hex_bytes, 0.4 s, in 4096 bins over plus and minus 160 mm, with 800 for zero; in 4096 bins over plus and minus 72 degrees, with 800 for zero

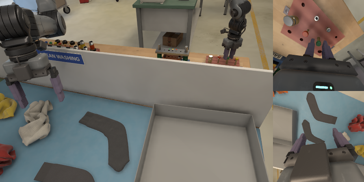R -300 341 376, 4 97 -24, -99 0 -16, 94. L 508 655 992, 0 100 0, 98 0 18, 28. Base. Camera 727, -6 66 75, 100 9 0

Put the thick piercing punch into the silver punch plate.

800800800800800800000800800800800800800FFF800800800
